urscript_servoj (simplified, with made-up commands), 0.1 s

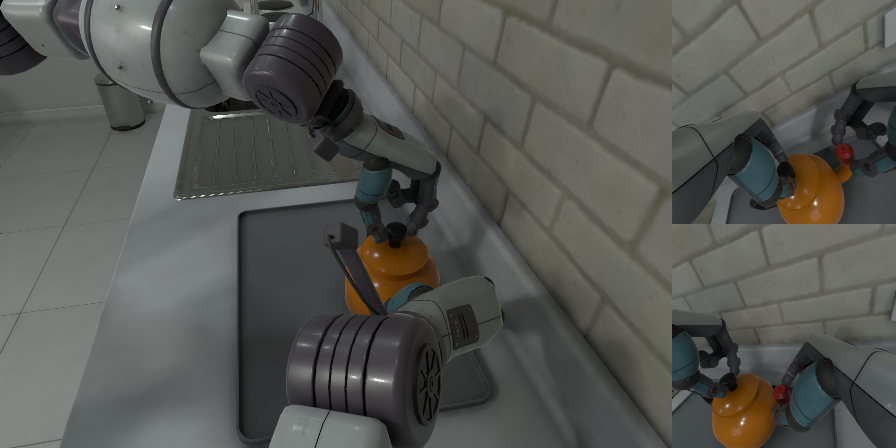R joints 124 32 -78 89 68 -48 83, 919 66 117, 6 70 -71, 100 -8 0, 19, tips 21 31 153, 23 86 154, 8 54 93. L joints -23 144 63 85 85 -59 54, 927 178 149, 3 0 -100, -100 -4 -3, 12, tips 23 -35 153, 24 -80 155, 9 -56 87. Torso joints 284. Camera 729 -252 520, 20 76 -62, 96 -26 -1
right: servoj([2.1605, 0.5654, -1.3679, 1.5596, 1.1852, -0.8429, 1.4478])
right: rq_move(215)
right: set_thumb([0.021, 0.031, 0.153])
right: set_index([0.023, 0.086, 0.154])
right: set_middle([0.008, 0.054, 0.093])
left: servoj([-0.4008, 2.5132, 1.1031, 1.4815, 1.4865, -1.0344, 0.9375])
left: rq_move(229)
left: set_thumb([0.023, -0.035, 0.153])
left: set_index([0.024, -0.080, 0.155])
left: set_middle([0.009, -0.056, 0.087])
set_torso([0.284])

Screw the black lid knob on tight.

right: set_thumb([0.022, 0.030, 0.153])
right: set_index([0.023, 0.085, 0.154])
right: set_middle([0.008, 0.055, 0.092])
left: servoj([-0.4010, 2.5131, 1.1031, 1.4813, 1.4872, -1.0348, 0.9363])
left: rq_move(255)
left: set_thumb([0.016, -0.046, 0.151])
left: set_index([0.030, -0.069, 0.152])
